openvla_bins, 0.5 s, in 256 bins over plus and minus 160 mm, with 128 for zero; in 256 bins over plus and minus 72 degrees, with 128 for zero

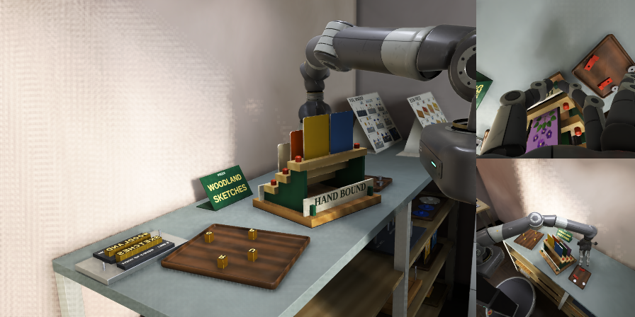R 273 -30 1433, 4 98 21, 100 -4 -1, 8, tips 0 -17 175, 30 123 159, 0 14 178, -30 125 157. Base. Camera 1297, -5 -98 -21

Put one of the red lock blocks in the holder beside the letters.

208 169 151 130 161 136 13 128 128 128 128 128 128 128 128 128 128 128 128 128 128 128
